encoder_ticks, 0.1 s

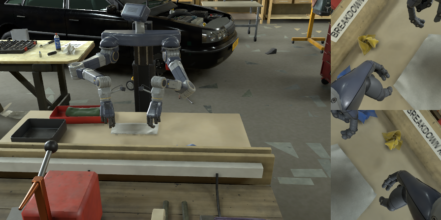R joints 25 85 -87 66 77 -72 23, 602 -113 898, -28 -9 -96, 91 31 -29, 25, tips 15 27 124, 24 66 125, 6 67 126, -10 40 66, -21 39 59. L joints 19 63 -49 69 43 -93 11, 592 128 897, -28 9 -96, -91 31 29, 24, tips 15 -27 124, 23 -67 126, 6 -66 125, -10 -41 66, -21 -39 59. Torso joints 530. Base. Camera 2213 287 1744, -90 -5 -43, -5 100 -1
2334,3016,1062,2798,2919,1228,2309,25,15,27,124,24,66,125,6,67,126,-10,40,66,-21,39,59,2268,2763,1490,2838,2536,992,2177,24,15,-27,124,23,-67,126,6,-66,125,-10,-41,66,-21,-39,59,530,0,0,2048

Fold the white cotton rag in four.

2373,3015,1074,2860,2909,1253,2293,25,15,26,125,24,66,126,7,67,126,-10,40,65,-21,39,60,2298,2746,1498,2898,2546,999,2145,24,15,-27,124,23,-67,126,6,-66,125,-10,-41,66,-21,-40,59,530,0,0,2048
